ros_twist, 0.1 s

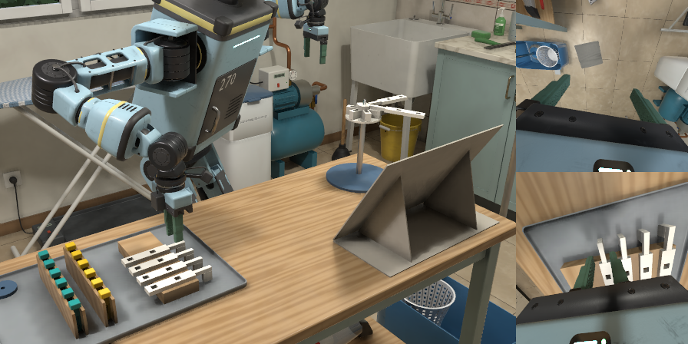R 228 -551 71, 1 -1 -100, 87 -50 1, 28. L 162 539 239, 0 0 -100, -77 64 0, 110. Base. Camera 911 -1512 770, -39 82 -42, 90 43 0

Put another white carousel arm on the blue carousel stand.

right_twist: {linear: {x: 0.002, y: -0.011, z: -0.041}, angular: {x: 0.00, y: 0.00, z: 0.00}}
right_gripper: {position: 0.028}
left_twist: {linear: {x: 0.000, y: 0.000, z: 0.000}, angular: {x: 0.00, y: 0.00, z: 0.00}}
left_gripper: {position: 0.110}
cmd_vel: {linear: {x: 0.000, y: 0.000}, angular: {z: 0.00}}
